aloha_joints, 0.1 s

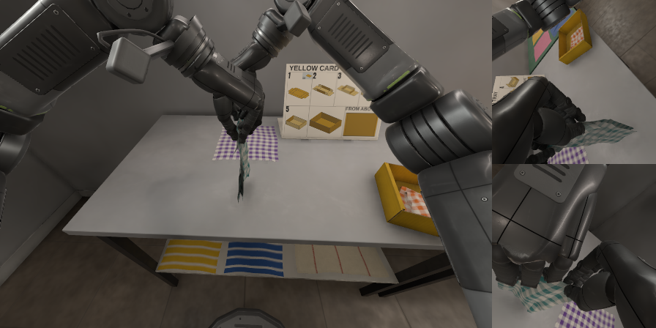R joints 112 11 -65 63 111 -89 -32, 525 36 1090, -1 0 -100, -3 100 0, 0, tips 15 40 124, 22 51 126, 5 50 125, -12 47 122, -28 49 109. L joints 117 33 -70 102 111 -77 -16, 437 24 1089, 20 1 -98, -2 100 0, 0, tips 14 -36 126, 23 -49 125, 4 -50 127, -13 -47 121, -27 -49 109. Torso joints 183. Base. Head 2 34. Camera 164 4 1270, 72 3 -69, 4 -100 -1
[2.047, 0.576, -1.217, 1.772, 1.935, -1.341, -0.288, 0.00, 0.014, -0.036, 0.126, 0.023, -0.049, 0.125, 0.004, -0.050, 0.127, -0.013, -0.047, 0.121, -0.027, -0.049, 0.109, 1.960, 0.195, -1.138, 1.095, 1.934, -1.558, -0.550, 0.00, 0.015, 0.040, 0.124, 0.022, 0.051, 0.126, 0.005, 0.050, 0.125, -0.012, 0.047, 0.122, -0.028, 0.049, 0.109, 0.183, 0.000, 0.000, 0.000, 0.036, 0.594]

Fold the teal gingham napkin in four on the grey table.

[2.043, 0.572, -1.220, 1.778, 1.929, -1.334, -0.281, 0.00, 0.017, -0.059, 0.117, 0.020, -0.037, 0.120, 0.005, -0.042, 0.123, -0.013, -0.047, 0.121, -0.027, -0.049, 0.109, 1.951, 0.205, -1.138, 1.109, 1.931, -1.554, -0.551, 0.00, 0.020, 0.074, 0.105, 0.018, 0.027, 0.114, 0.005, 0.039, 0.119, -0.012, 0.047, 0.122, -0.028, 0.050, 0.109, 0.183, 0.000, 0.000, 0.000, 0.034, 0.594]
